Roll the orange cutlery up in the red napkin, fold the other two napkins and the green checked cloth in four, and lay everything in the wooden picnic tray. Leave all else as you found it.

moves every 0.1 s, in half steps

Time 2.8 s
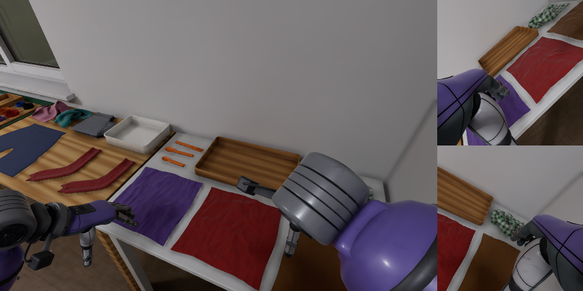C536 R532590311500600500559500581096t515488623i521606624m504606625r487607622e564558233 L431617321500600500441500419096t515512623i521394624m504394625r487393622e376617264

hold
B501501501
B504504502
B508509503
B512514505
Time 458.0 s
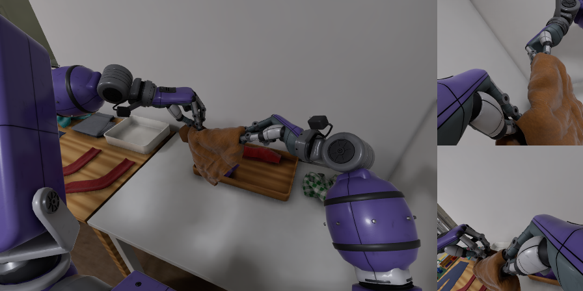C536 R509573360409538517516495599000t514544625i524550626m503546625r490544555e548598265 L481579382544589508412545484000t511463625i525455624m504451626r490456555e364560373

R500458511502502490500 L502524499
R500458511501502491500 L502524499501500502500
R499458509501500491500 L502524499501500502500
R501466508501500493500 L500518500
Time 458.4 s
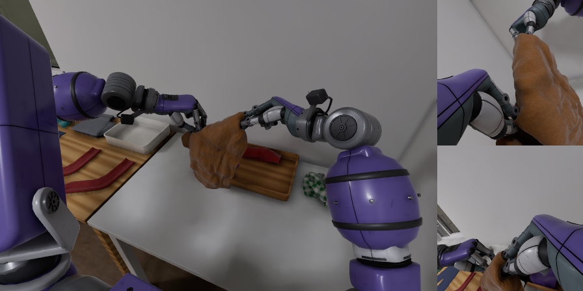C536 R509564362412544518517493598000t514544625i524550626m503546625r490544555e547594272 L481584382542590508411543483000t511463625i525455624m504451626r490456555e365562373

R500472506501500493500 L502514499
R500482504 L502510499499500503500
R500488504501502497500 L500508500
R501494502
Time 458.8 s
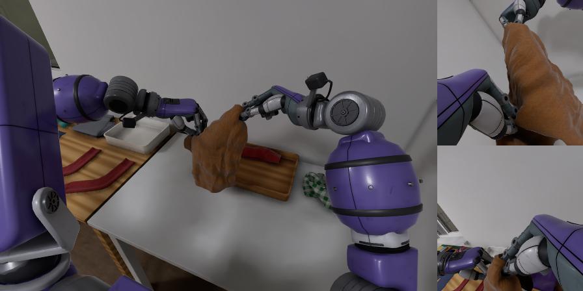C536 R509560364413547518516492598000t514544625i524550626m503546625r490544555e547591275 L481586382541591508411542483000t511463625i525455624m504451626r490456555e365563374

Ri497488495
hold
hold
Ri495490496
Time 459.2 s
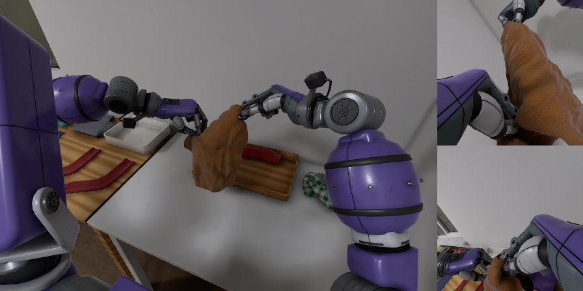C536 R509560364414547519517492598000t514547624i526549625m503545624r490544555e547591275 L481587382541591508411542483000t511463625i525455624m504451626r490456555e365563374

hold
hold
hold
hold
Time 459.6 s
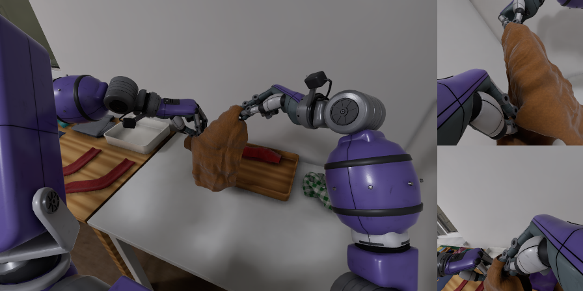C536 R509560364414547519517492598000t514547624i525549625m503545624r490544555e547591275 L481587382541591508411542483000t511463625i525455624m504451626r490456555e365563374

hold
hold
hold
hold
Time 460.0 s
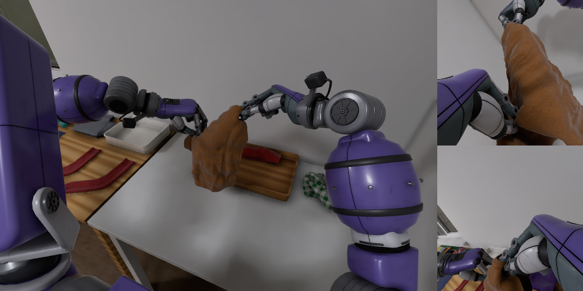C536 R509560364414547519517492598000t514547624i525549625m503545624r490544555e547591275 L481587382541591508411542483000t511463625i525455624m504451626r490456555e365563374

hold
hold
hold
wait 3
Lt506475490i495507497
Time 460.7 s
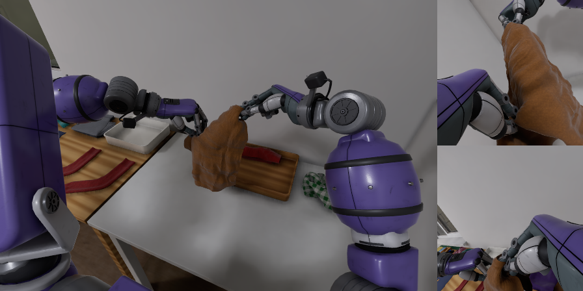C536 R509560364414547519517492598000t514547624i525549625m503545624r490544555e547591275 L481587382541591508411542483000t511463625i525455624m504451626r490456555e365563374

Lt505486495i498500500m502502497r500501503
Lt504506499i501483502m502485500r500501505
Lt504521500i502472501m502476500r500503508
Lt502526500i500473500m501479500r500501506
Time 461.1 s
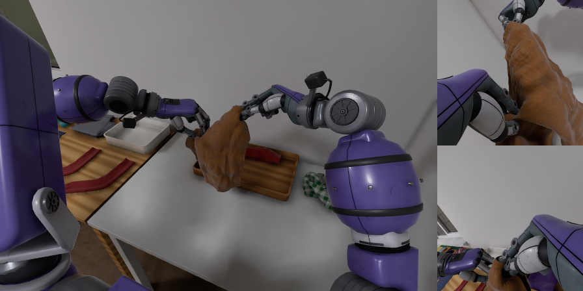C536 R509560364414547519517492598000t514547624i525549625m503545624r490544555e547591275 L481587382541591508411542483005t514463624i525445626m506442625r490458559e365563374

Lt500518500i499481499m501483500r500501505
Lt500507500i498492499m500491500r500501503
hold
hold
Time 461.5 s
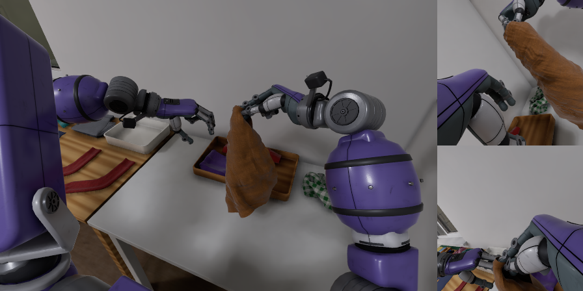C536 R509560364414547519517492598000t514547624i525549625m503545624r490544555e547591275 L481587382541591508411542483050t515486624i524421625m506421625r490460566e365563374

hold
hold
hold
hold
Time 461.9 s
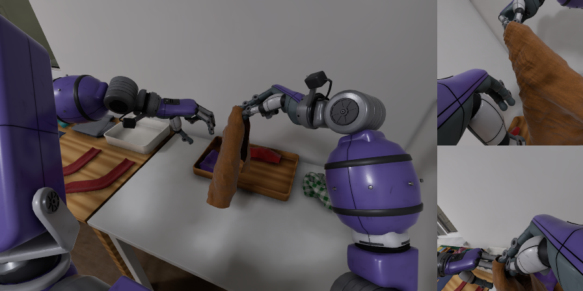C536 R509560364414547519517492598000t514547624i525549625m503545624r490544555e547591275 L481587382541591508411542483051t515486624i524421625m506421625r490460566e365563374

hold
hold
hold
hold
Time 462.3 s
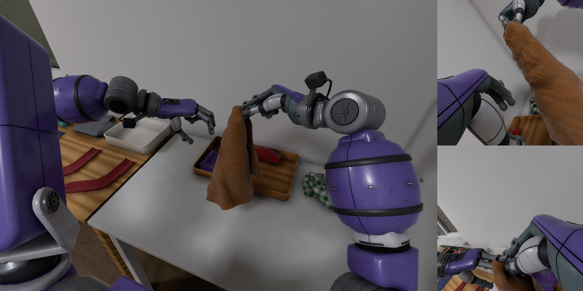C536 R509560364414547519517492598000t514547624i525549625m503545624r490544555e547591275 L481587382541591508411542483051t515486624i524421625m506421625r490460566e365563374

hold
hold
hold
hold
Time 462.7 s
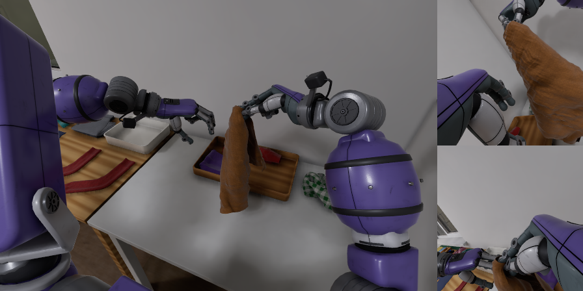C536 R509560364414547519517492598000t514547624i525549625m503545624r490544555e547591275 L481587382541591508411542483051t515486624i524421625m506421625r490460566e365563374

hold
L498500501497500499500
L494500502494500500500
L487502505490500502500
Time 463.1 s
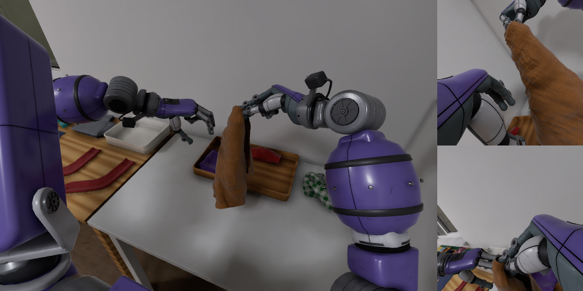C536 R509560364414547519517492598000t514547624i525549625m503545624r490544555e547591275 L480587382541591506411542482051t515486624i524421625m506421625r490460566e365563374

L480504509484500504500
L472504512478500505500e484508498
L469506513474500505500
L466506512469500504500
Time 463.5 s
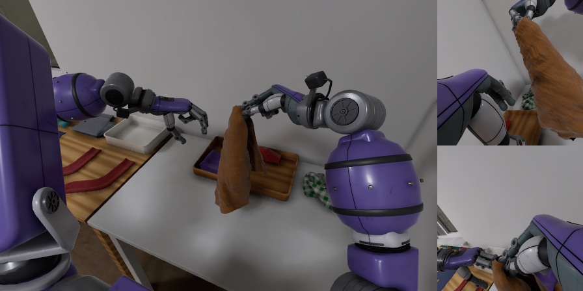C536 R509560364414547519517492598000t514547624i525549625m503545624r490544555e547591275 L476588383539592494410537477051t515486624i524421625m506421625r490460566e362566374

L466508512468498502500
L469512513468496502500
L472516512468496501500
L477524507468496501500
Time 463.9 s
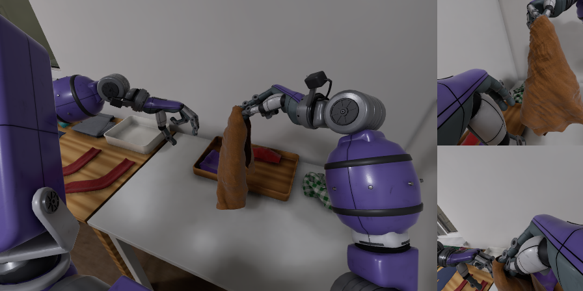C536 R509560364414547519517492598000t514547624i525549625m503545624r490544555e547591275 L468590385537588471410528467051t515486624i524421625m506421625r490460566e358571374

L483530505468494501500
L488538503467494499500
L491542499468494496500
L493544499468492496500e486526497
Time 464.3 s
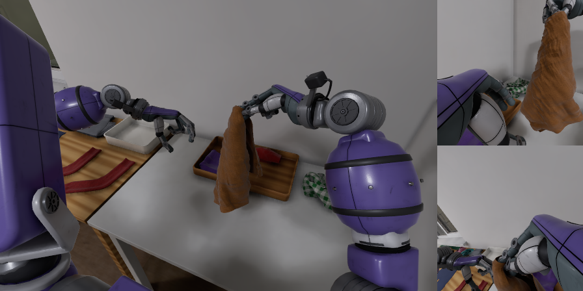C536 R509560364414547519517492598000t514547624i525549625m503545624r490544555e547591275 L465597385540578452412519458051t515486624i524421625m506421625r490460566e355578374

L492544497468490496500
L492544497469490493500
L493546499468490492500
L493546499468490492500
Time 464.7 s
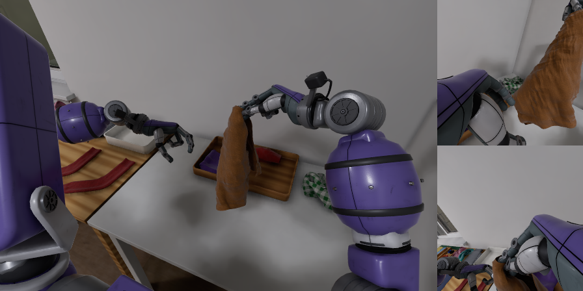C536 R509560364414547519517492598000t514547624i525549625m503545624r490544555e547591275 L464606384547563438416512447051t515486624i524421625m506421625r490460566e352586373

L492546497471490493500
L492544497470490491500
L492540497472490490500
L493536499475490491500
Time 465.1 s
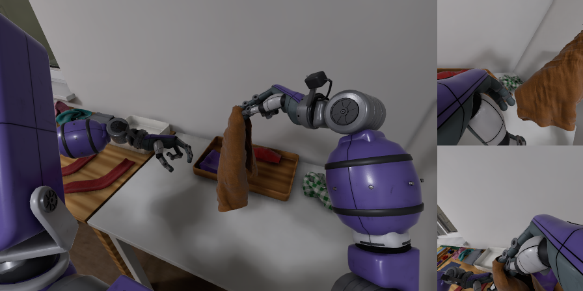C536 R509560364414547519517492598000t514547624i525549625m503545624r490544555e547591275 L463615383556545430420504439051t515486624i524421625m506421625r490460566e349595371

L495528498480490493500
L497520497487494495500e492530492
L499514498492496497500e495528493
hold
